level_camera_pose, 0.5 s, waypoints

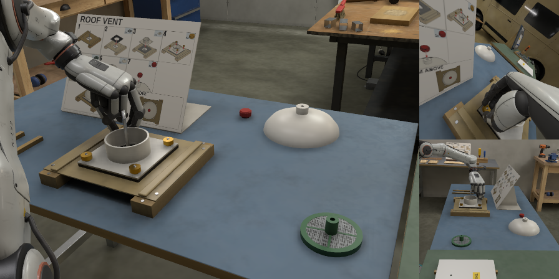R -236 459 944, 5 100 0, 99 -5 -13, 11, tips 17 50 176, 34 81 178, 9 84 178, -14 61 79, -31 59 72. Base. Camera 526, -2 47 88, 100 4 0
R441615486505600500599495487011t500500500i500500500m500500500r500500500l500500500 B500500500

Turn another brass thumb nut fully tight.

R441615486505600500599495487014t501498500i500501500m500502500r500501500l501500501
